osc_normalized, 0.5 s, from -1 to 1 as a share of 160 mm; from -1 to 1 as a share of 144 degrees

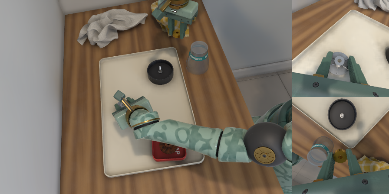R 508 -165 152, 0 0 -100, 90 -44 0, 28. L 683 36 25, 47 -66 -59, -81 -58 0, 36. Base. Camera 507 467 766, 12 -52 -84, -99 -7 -9

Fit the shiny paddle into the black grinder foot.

[0.000, 0.000, 0.000, 0.000, 0.000, 0.000, 1.00, -0.008, -0.009, 0.063, 0.000, 0.000, 0.000, 1.00, 0.000, 0.000, 0.000]
